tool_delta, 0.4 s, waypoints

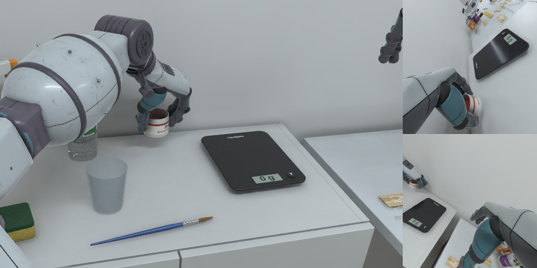R 408 305 847, 0 100 0, -29 0 96, 119, tips 21 -14 152, 30 130 154, 6 130 155. L -57 502 953, -20 94 27, -80 0 -59, 48, tips 22 -21 154, 30 -89 155, 6 -90 155. Camera 579, 3 48 87, 100 -7 0

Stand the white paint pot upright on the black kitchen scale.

R500500500 L602377463500500500485t499489498i500507499m500504499
